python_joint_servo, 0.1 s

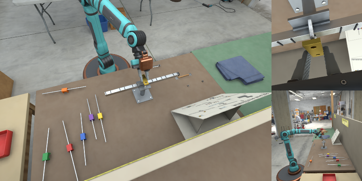R joints -13 -10 108 -21 41 30, 693 94 189, 69 -8 -72, 11 99 0, 27. Camera 1066 -164 788, -46 25 -85, 44 90 3
arm.servo_j([-0.230, -0.178, 1.890, -0.363, 0.721, 0.528])
arm.gripper.move(0.027)

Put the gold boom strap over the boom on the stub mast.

arm.servo_j([-0.233, -0.177, 1.898, -0.370, 0.713, 0.537])
arm.gripper.move(0.017)
